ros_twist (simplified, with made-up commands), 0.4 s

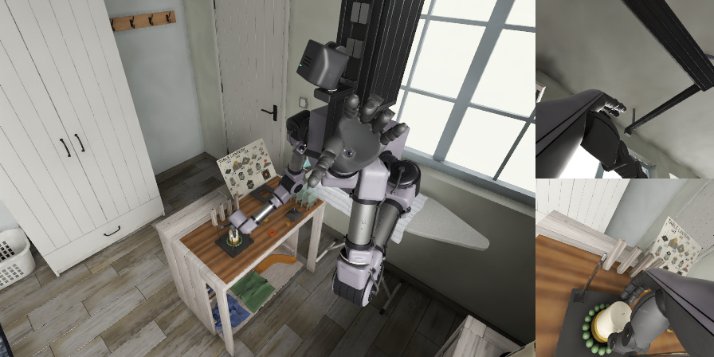R 265 -463 109, 0 0 -100, -34 -94 0, 60, tips 15 9 124, 24 84 125, 5 84 125, -11 40 66, -27 37 59. L 512 331 1127, 86 44 25, 36 -18 -92, 96, tips 15 12 123, 26 -105 124, 5 -106 125, -16 -106 122, -40 -102 103. Base. Camera 779 541 1322, -48 -64 -61, -80 60 0

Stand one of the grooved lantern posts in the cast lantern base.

right_twist: {linear: {x: 0.001, y: 0.001, z: 0.190}, angular: {x: 0.00, y: 0.00, z: 0.00}}
right_gripper: {position: 0.060}
right_thumb: {thumb_x: 0.000, thumb_y: 0.000, thumb_z: 0.000}
right_index: {index_x: 0.000, index_y: 0.000, index_z: 0.000}
right_middle: {middle_x: 0.000, middle_y: 0.000, middle_z: 0.000}
right_ring: {ring_x: 0.000, ring_y: 0.000, ring_z: 0.000}
right_little: {little_x: 0.000, little_y: 0.000, little_z: 0.000}
left_twist: {linear: {x: 0.000, y: 0.000, z: 0.000}, angular: {x: 0.00, y: 0.00, z: 0.00}}
left_gripper: {position: 0.096}
left_thumb: {thumb_x: 0.000, thumb_y: 0.000, thumb_z: 0.000}
left_index: {index_x: 0.000, index_y: 0.000, index_z: 0.000}
left_middle: {middle_x: 0.000, middle_y: 0.000, middle_z: 0.000}
left_ring: {ring_x: 0.000, ring_y: 0.000, ring_z: 0.000}
left_little: {little_x: 0.000, little_y: 0.000, little_z: 0.000}
cmd_vel: {linear: {x: 0.000, y: 0.000}, angular: {z: 0.000}}
